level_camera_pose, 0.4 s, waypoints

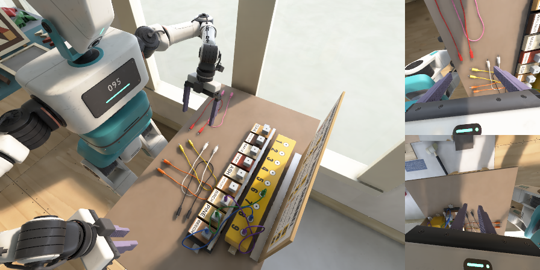R -230 618 115, 19 97 18, -67 0 74, 33. L -48 669 602, -21 94 -27, 80 0 -59, 128. Base. Camera 788, -3 80 60, 100 4 0
R443654279519597518433500574033 L488667400479594473580500441128 B500500500

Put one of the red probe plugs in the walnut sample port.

L488669401479593471581500441108
